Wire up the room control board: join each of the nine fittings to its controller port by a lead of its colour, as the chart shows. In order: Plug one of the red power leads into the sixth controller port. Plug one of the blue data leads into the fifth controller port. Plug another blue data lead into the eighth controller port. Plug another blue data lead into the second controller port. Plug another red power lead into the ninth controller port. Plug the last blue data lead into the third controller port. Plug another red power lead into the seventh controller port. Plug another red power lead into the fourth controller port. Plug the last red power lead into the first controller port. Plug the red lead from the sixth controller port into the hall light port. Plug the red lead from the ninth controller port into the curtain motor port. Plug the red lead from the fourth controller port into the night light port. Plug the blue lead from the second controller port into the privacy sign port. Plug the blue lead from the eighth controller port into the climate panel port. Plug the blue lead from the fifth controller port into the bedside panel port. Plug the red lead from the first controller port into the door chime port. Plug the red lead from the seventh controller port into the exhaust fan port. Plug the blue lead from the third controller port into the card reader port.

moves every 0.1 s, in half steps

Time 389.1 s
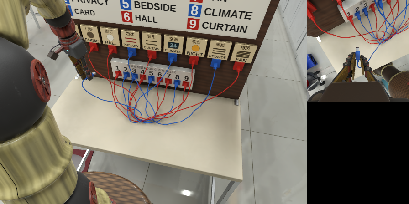C548 R423649423509599509580499440015e439513338

R405482535500478502500
R415486545502476502500
R428490558502476502500
R443494576502476502500
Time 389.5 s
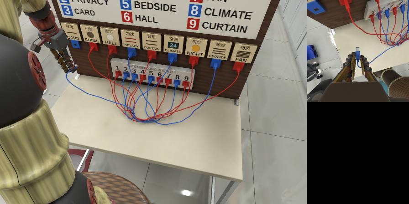C548 R404646433507599510589499454015e431519344

R453496588502478502500
R462498594502478502500
R468500593502478502500
R478500585502482500500
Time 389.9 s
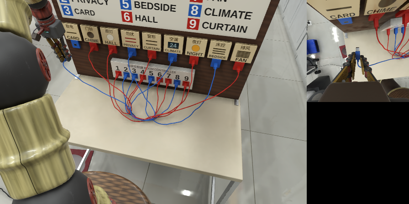C548 R395647453504599510595499470015e426531357

R488502577504488501500
R499502563504492501500
R509502547
R510500531
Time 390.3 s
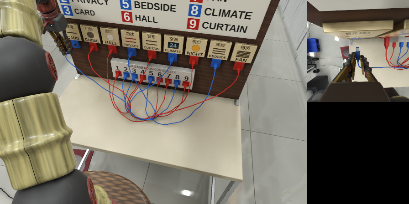C548 R393648467503599511597499476015e424542366

R508498518
hold
hold
R500494498
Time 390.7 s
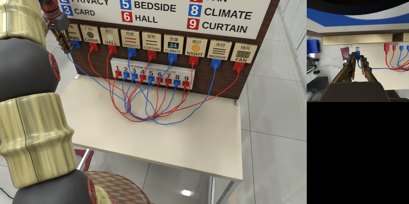C548 R394649470503599512597500476015e425544368

hold
R502496498
R504496501
R507494506500498502500
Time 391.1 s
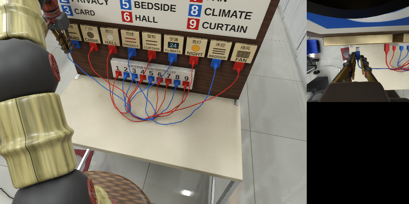C548 R394649471503599512597499476015e425545368

R507494508
R505494507
R505498505
R505496505
